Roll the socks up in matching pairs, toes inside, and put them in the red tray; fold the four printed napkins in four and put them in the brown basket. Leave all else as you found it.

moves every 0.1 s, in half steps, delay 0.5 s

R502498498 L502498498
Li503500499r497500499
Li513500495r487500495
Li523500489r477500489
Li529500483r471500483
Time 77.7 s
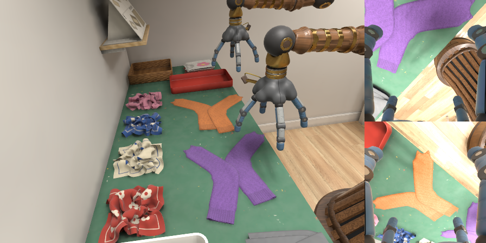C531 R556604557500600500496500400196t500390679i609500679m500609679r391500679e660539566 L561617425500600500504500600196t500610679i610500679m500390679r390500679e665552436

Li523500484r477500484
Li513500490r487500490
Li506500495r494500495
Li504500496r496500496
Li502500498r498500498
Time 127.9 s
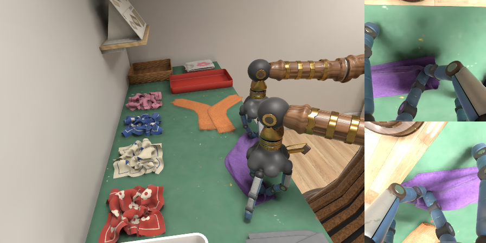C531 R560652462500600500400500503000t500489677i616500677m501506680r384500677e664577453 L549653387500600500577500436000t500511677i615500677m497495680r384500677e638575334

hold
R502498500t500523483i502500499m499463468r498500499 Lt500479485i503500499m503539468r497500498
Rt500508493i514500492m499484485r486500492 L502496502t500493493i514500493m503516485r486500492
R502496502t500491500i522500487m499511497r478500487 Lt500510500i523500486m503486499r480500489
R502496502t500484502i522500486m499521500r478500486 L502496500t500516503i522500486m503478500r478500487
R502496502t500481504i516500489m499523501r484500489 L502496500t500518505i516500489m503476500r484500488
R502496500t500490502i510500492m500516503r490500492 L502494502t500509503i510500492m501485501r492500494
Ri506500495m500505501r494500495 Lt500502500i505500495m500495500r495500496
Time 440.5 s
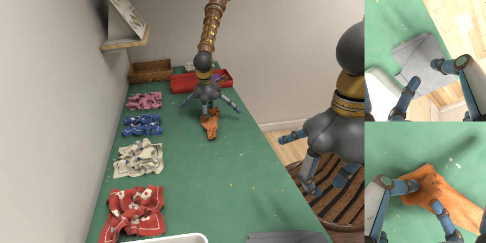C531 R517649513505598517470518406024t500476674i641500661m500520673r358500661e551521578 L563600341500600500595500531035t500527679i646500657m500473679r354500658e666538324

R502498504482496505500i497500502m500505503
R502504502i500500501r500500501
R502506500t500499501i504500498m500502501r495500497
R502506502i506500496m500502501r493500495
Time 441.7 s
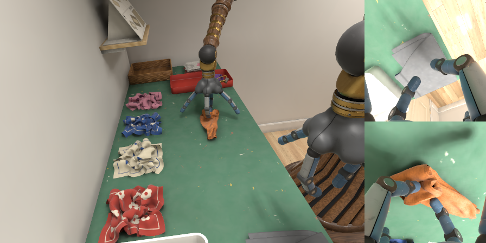C531 R516650511497599487477486404033t500474678i638500664m500526678r362500664e561524598 L563600341500600500595500531035t500527679i646500657m500473679r354500658e666538324

R502480502i502500499r499500499
R502478502
R500478502
R500480500i501500499
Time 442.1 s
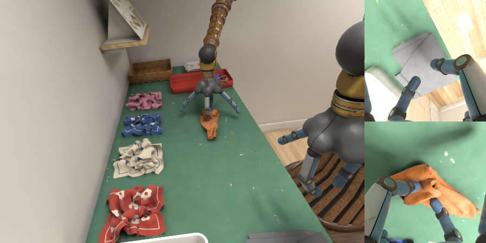C531 R516649511497599487477486404034t500473678i641500661m500526678r358500661e561524599 L563600340500600500595500531035t500527679i646500657m500473679r354500658e666538324

R500480502t500494500i503500498m500506501r496500497
R502482502
R502488502
hold
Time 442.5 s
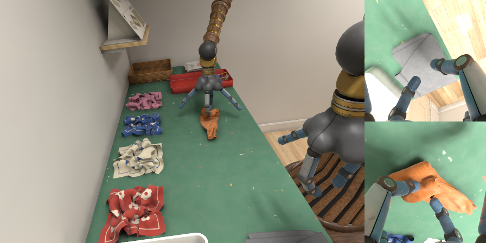C531 R516645511496599487477486404034t500473679i643500660m500526678r358500660e561521600 L563600341500600500595500531035t500527679i646500657m500473679r354500658e666538324

Rm500501500
hold
hold
R507496516498500500500t500497500m500503500e502494508
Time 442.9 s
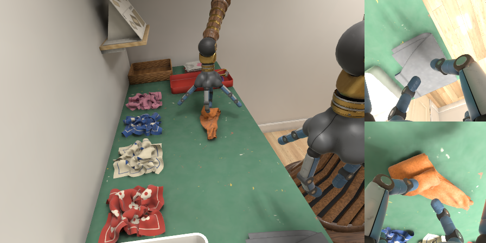C531 R516641511496599487477486404045t500467679i645500658m500532679r354500657e561520601 L563600341500600500595500531035t500527679i646500657m500473679r354500658e666538324

R510492527496498500500t500496500m500504500
R510492533494498500500
R512492531494498500500
R510492531494498502500
R510492531496498502500
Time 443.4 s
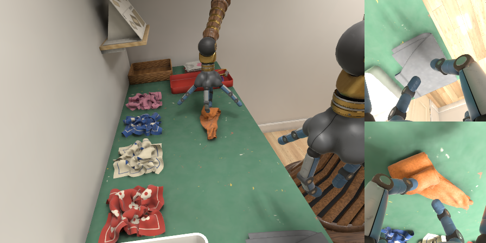C531 R517641512497599486477486404047t500466679i646500657m500533679r354500657e561519602 L563600340500600500595500531035t500527679i646500657m500473679r354500658e666538324

R510492531496498500500
R508492530496498500500
R507496518e507494512
hold
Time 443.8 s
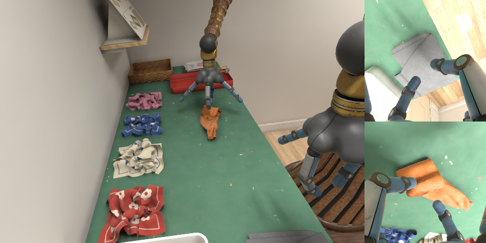C531 R519640519496598482479482404054t500463679i646500657m500536679r354500657e566518610 L563600341500600500595500531035t500527679i646500657m500473679r354500658e666538324

hold
hold
R500504502500512500500t500498500m500503500
R500510500500524500500
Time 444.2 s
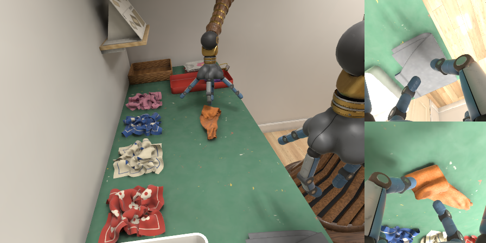C531 R520638524495598480480479404054t500463679i646500657m500536679r354500657e570516615 L563600341500600500595500531035t500527679i646500657m500473679r354500658e666538324

R502512500500528500500
R502512500502528500500
R502516500502518500500
R502520500e497512490
